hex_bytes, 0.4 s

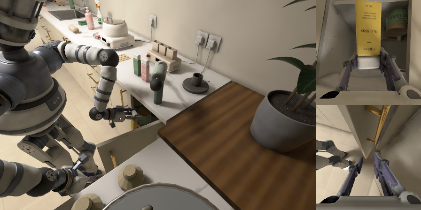R -220 628 265, 27 87 42, 85 0 -53, 30. L -95 651 642, 77 45 45, -54 10 83, 51. Camera 1404, 3 66 75, 100 -5 0

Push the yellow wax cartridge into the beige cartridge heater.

801800800800800800BF15337BC447708942755A8B
